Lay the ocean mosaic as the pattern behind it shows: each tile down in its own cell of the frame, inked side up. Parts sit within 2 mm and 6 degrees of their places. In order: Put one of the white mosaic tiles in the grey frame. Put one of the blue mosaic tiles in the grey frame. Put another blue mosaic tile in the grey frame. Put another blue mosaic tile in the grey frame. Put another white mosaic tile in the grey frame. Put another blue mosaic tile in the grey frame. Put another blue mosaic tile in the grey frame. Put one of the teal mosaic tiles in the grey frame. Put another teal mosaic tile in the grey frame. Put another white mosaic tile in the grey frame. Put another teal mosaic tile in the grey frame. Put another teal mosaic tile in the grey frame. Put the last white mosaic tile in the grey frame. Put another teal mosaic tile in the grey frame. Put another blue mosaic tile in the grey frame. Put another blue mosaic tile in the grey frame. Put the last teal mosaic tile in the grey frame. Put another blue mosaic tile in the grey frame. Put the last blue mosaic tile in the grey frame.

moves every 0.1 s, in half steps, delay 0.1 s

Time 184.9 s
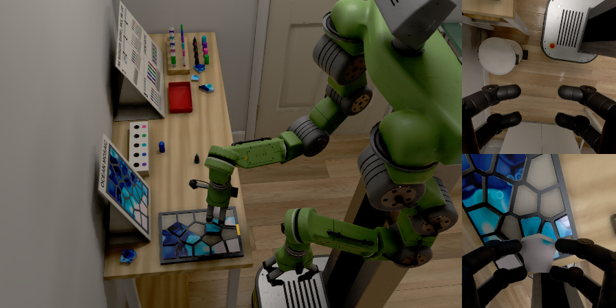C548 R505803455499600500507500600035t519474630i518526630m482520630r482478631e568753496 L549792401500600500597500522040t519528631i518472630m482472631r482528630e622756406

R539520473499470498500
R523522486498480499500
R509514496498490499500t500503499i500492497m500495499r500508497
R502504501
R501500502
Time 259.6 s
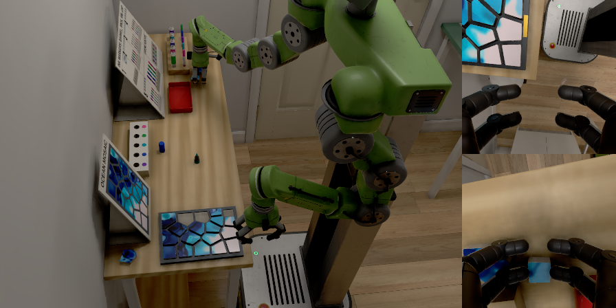C548 R478822640500600501498501400020t518481630i518517630m482520630r482481630e523744579 L530792432500600500598500521040t519528631i518472630m482472631r482528630e602756436

Rt500502499m500494498r500506498
hold
Ri500498499m500494497r500507497
Rt500501500i500498499m500493497
Rt500502500i500497499m500492497r500508497
Rt500502499i500497499m500491496r500509496
Rt500502499i500497499m500490496r500510496
hold
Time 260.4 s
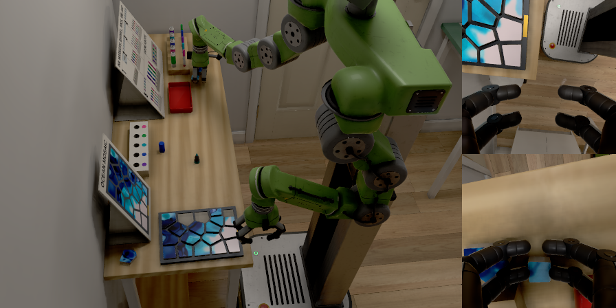C548 R478822640500600501498501400009t518485628i518510627m482519630r482481630e523744579 L530792432500600500598500521040t519528631i518472630m482472631r482528630e602756436

Ri500500499m500491496r500509496
Rt500499502i500507503m500497500r500503500
Ri500507504
Rt500499502m500496500r500504500
Rr500504500
R503502497m500495500r500505500
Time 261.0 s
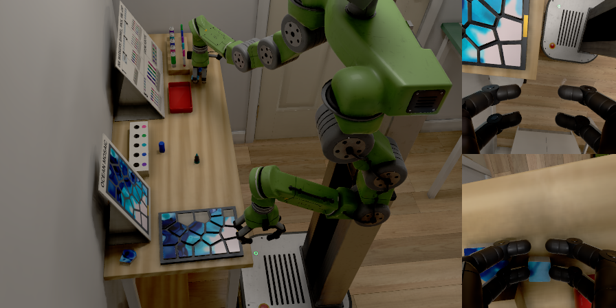C548 R478822641500600501498501400016t518484630i518516631m482519631r482481631e523744579 L530792432500600500598500521040t519528631i518472630m482472631r482528630e602756436

R505502497
R509504496498500499500m500494499r500505499
R511504493m500494498r500506498
R515504488m500493498
R521504484m500493497r500507498
R527504483
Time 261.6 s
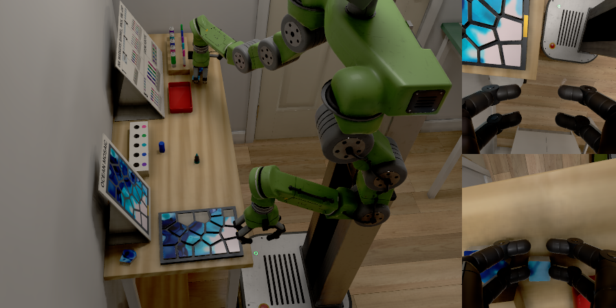C548 R480822639500600500498500400016t518484631i518516631m482519632r482481632e526746578 L530792432500600500598500521040t519528631i518472630m482472631r482528630e602756436

R531504484m500492497
R531504486m500492496r500508497
R530504488r500509497
R526504489m500491496
R522504490
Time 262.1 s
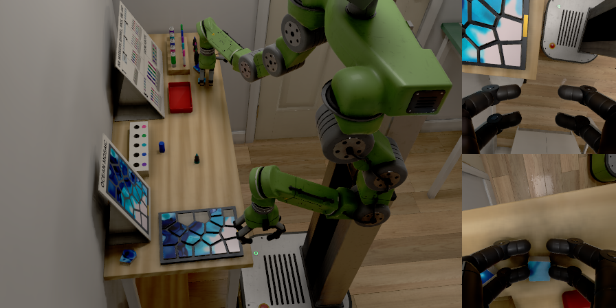C548 R487822636500600500498500400016t518484631i518516631m482519632r482481632e531751573 L530792432500600500598500521040t519528631i518472630m482472631r482528630e602756436

R515504494m500490495r500510496
R509504496
Rr500511496
Rm500489495
Rm500489494r500511495
R502498499500500500500m500488494r500512495
hold
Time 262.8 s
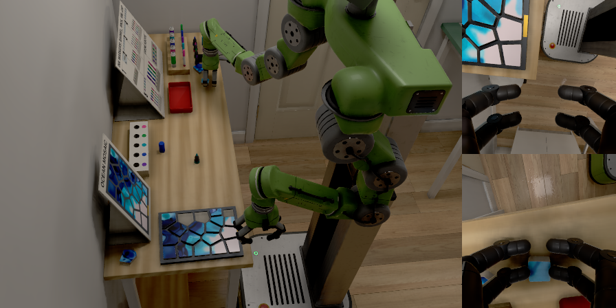C548 R489822636500600500498500400016t518484631i518516631m482519632r482481631e532752572 L530792432500600500598500521040t519528631i518472630m482472631r482528630e602756436

Rm500487493
Rr500513494
hold
Rm500486492r500514494
hold
Rr500514493
Rt500496500i500504500m500489492r500511493
R501502498t500490500i500510500m500495493r500505494
Rt500490501m500497493r500502494
